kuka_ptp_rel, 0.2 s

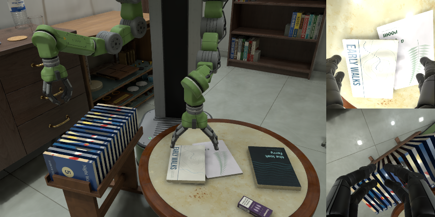R joints 28 -5 70 48 119 148 -47, 477 -409 662, 0 -1 -100, -75 67 0, 14, tips 18 -16 146, 18 15 146, -18 15 147, -18 -15 147. L joints -7 10 25 67 134 128 52, 537 146 526, -1 1 -100, -2 100 1, 126, tips 18 83 142, 18 -83 141, -18 -83 141, -18 83 141. Torso joints 448. Base. Camera 1370 187 1150, -86 -16 -49, -17 99 -4

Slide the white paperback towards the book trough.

R: GRIP(14.6)
L: PTP_REL {A1 -2.33, A2 2.61, A3 -2.95, A4 -2.05, A5 2.38, A6 -3.89, A7 4.99}
